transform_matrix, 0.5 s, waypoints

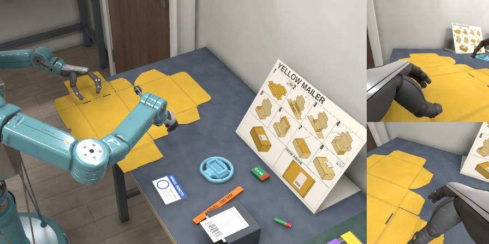R 565 -219 82, -27 47 -84, 95 -1 -31, 96, tips 15 -12 123, 21 105 125, 4 106 125. L 459 114 41, 6 -75 -66, -99 2 -11, 52, tips 15 -13 124, 21 -80 125, 4 -80 125. Base. Camera 41 -1358 1214, 37 65 -66, 87 -49 0
right matrix: 0.151 0.950 -0.274 0.565 0.883 -0.005 0.470 -0.219 0.445 -0.313 -0.839 0.082; gripper: 0.096; thumb: 0.015 -0.012 0.123; index: 0.021 0.105 0.125; middle: 0.004 0.106 0.125
left matrix: -0.092 -0.994 0.061 0.459 -0.666 0.016 -0.746 0.114 0.741 -0.110 -0.663 0.041; gripper: 0.052; thumb: 0.015 -0.013 0.124; index: 0.021 -0.080 0.125; middle: 0.004 -0.080 0.125
base: 0.000 0.000 0.000

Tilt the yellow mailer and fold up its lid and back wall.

right matrix: 0.151 0.950 -0.273 0.565 0.883 -0.006 0.469 -0.219 0.444 -0.312 -0.840 0.081; index: 0.022 0.106 0.124
left matrix: -0.118 -0.990 0.072 0.447 -0.558 0.006 -0.830 0.098 0.821 -0.138 -0.554 0.041
